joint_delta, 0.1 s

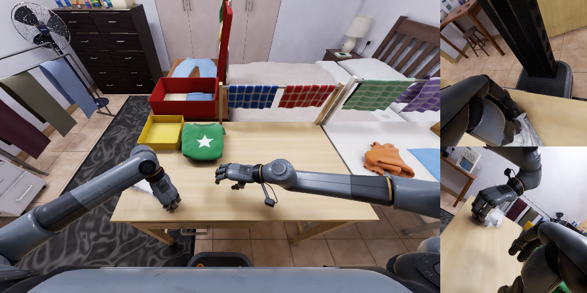R joints 41 71 -81 118 -49 8 103, 396 -26 851, 10 35 -93, 29 88 37, 49, tips 16 14 123, 27 80 125, 6 80 125, -16 80 121. L joints 9 60 -32 128 82 -91 -80, 340 209 803, 7 14 -99, 68 72 15, 0, tips 17 -43 121, 25 -59 124, 6 -59 124, -13 -55 121. Torso joints 649. Base. Head 0 50. Camera 127 0 1399, 64 0 -77, 0 -100 0

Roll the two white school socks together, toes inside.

R501500499500500499501501t500501500i500500500m500500500r500500500 L491502525488540502481500t504476488i498518493m500509496r500501500 B500500500
